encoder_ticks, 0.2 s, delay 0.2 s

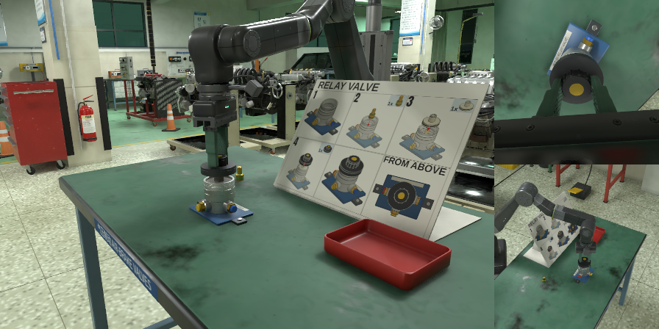R joints 22 49 50 0 81 72, 630 -305 921, 0 0 -100, 100 -8 0, 37. Torso joints 354. Camera 1350 -21 1111, -92 -28 -26, -29 96 -3
2302,2607,2616,2048,2966,2867,37,354

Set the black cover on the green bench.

2267,2533,2722,2049,2936,3020,27,354
